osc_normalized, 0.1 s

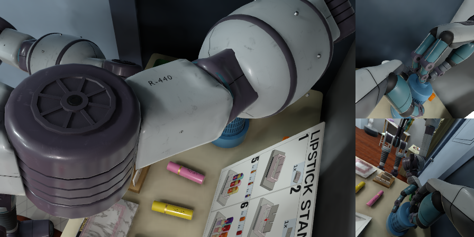R 751 -5 168, 1 2 -100, -83 56 1, 20, tips 22 38 153, 34 78 155, 9 78 154. L 745 -1 92, 68 -50 -53, -60 -80 -1, 73, tips 22 -12 153, 34 -105 155, 9 -105 154. Base. Camera 565 -497 785, 8 57 -82, 99 -13 0

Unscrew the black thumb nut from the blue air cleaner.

[0.000, 0.000, 0.000, -0.002, 0.002, 0.180, 0.91, -0.009, 0.001, 0.000, 0.000, 0.000, 0.000, 0.000, 0.000, 0.000, 0.000, 0.000, 0.000, 0.000, 0.000, 0.000, 0.02, 0.000, 0.000, 0.000, 0.000, 0.000, 0.000, 0.000, 0.000, 0.000, 0.000, 0.000, 0.000]
